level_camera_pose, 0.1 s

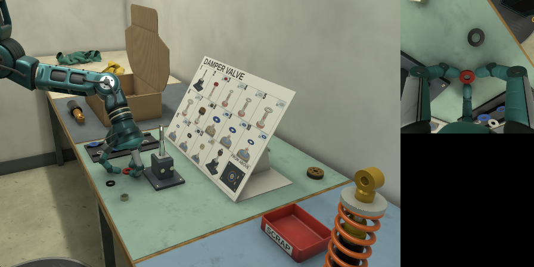R -188 503 808, 0 100 0, -67 0 74, 33, tips 0 -24 136, 22 13 136, -22 13 136. Base. Camera 501, 1 42 91, 100 -3 0
R453626452500600500433500574033t500500500i500500500m500500500 B500500500

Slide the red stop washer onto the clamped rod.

R453626452500600500433500574025t500504500i496498500m504498500
